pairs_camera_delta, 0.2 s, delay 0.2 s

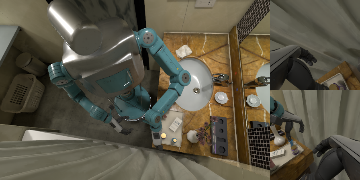R -37 220 902, 75 -2 66, 28 91 -30, 64, tips 15 7 124, 22 86 126, 4 86 125. L 150 307 864, 33 33 88, -5 -93 37, 71, tips 15 -4 125, 21 -90 126, 4 -91 125. Base. Camera 1880, -13 -33 -93

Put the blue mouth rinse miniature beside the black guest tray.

R: grip=+1 thumb thumb_x=+0 thumb_y=-1 thumb_z=+0 index index_x=+0 index_y=+0 index_z=+0 middle middle_x=+0 middle_y=+0 middle_z=+0 | L: position x=+34 y=+14 z=+15 rotation rx=+0.7 ry=+17.9 rz=+1.4 grip=+1 thumb thumb_x=+0 thumb_y=+0 thumb_z=+0 index index_x=+0 index_y=+0 index_z=+0 middle middle_x=+0 middle_y=+0 middle_z=+0 | base forward=+0 left=+0 turn_left=+0.0
